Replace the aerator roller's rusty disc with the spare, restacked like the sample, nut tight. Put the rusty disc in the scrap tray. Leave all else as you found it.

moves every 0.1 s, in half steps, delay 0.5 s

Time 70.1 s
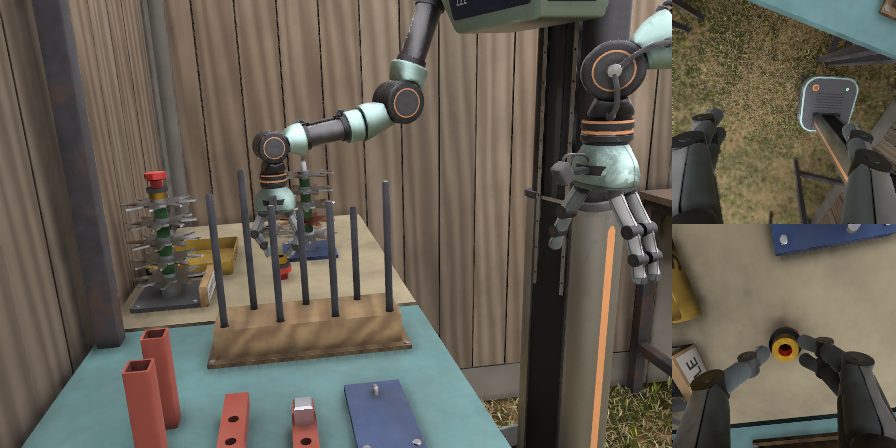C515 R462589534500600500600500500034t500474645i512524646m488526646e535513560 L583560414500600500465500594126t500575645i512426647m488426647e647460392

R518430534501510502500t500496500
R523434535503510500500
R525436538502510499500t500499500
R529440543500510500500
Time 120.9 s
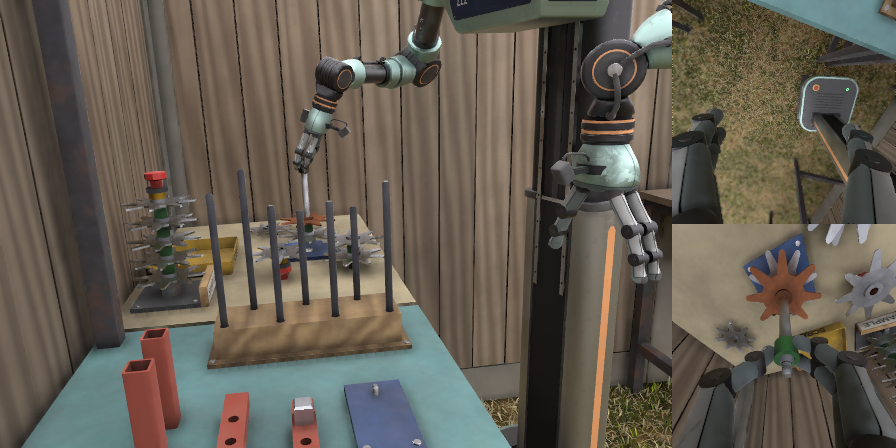C515 R477546579462592510474500403017t500483644i512517646m488517646e556488628 L583560414500600500465500594126t500575645i512426647m488426647e647460392

R553556576533498501500
R543570573526500501500
R535582569518498501500
R528588562510498500500
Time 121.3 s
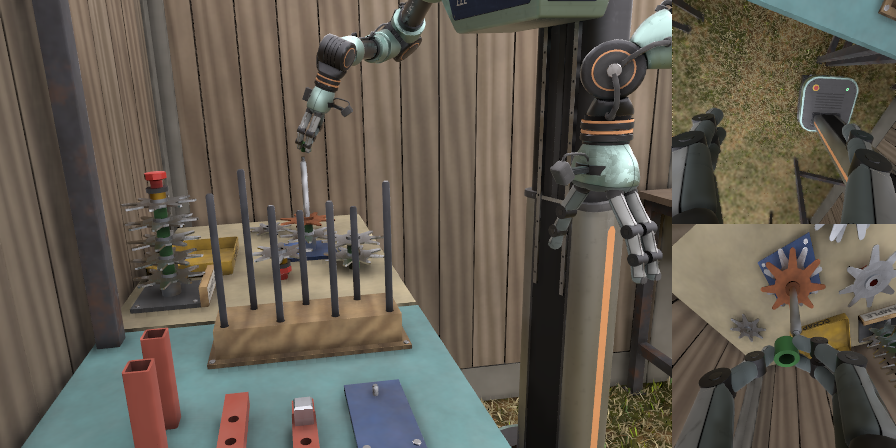C515 R479536582463591515472505404017t500484644i512517646m488517646e546470638 L583560414500600500465500594126t500575645i512426647m488426647e647460392

R520596555502498499500
R516600550492496499500
R513598542482496499500
R513596538475496496500
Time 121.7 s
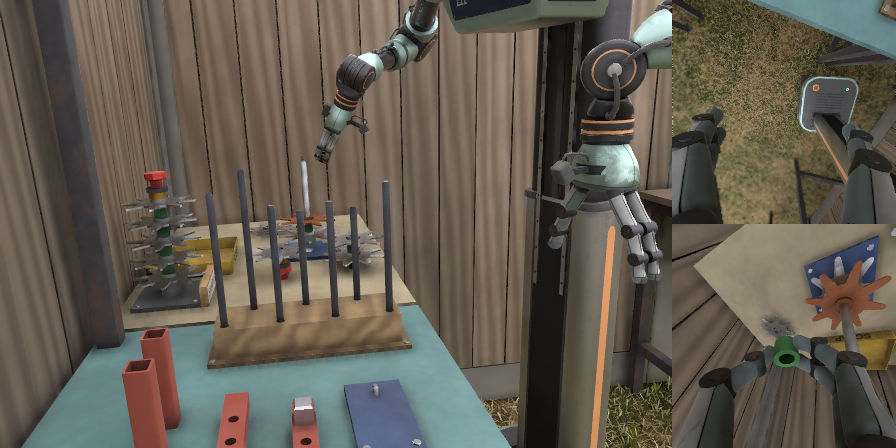C515 R490547599461585536472527408016t500484644i512517646m488517646e560474638 L583560414500600500465500594126t500575645i512426647m488426647e647460392

R511588529472496496500
R512582523470496497500
R511570515474496499500
R510560507478496501500
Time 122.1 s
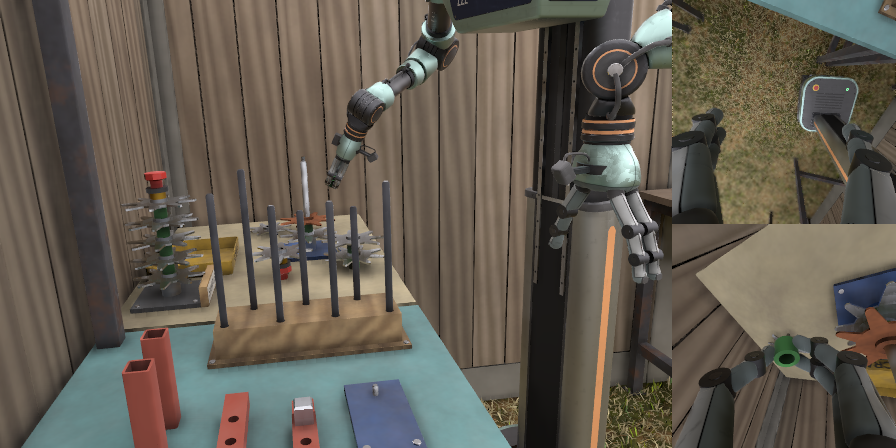C515 R495567611461584537475529408016t500484644i512517646m488517646e572480633 L583560414500600500465500594126t500575645i512426647m488426647e647460392

R507550502486496501500
R504544499
R502532499
R502522499499500498500
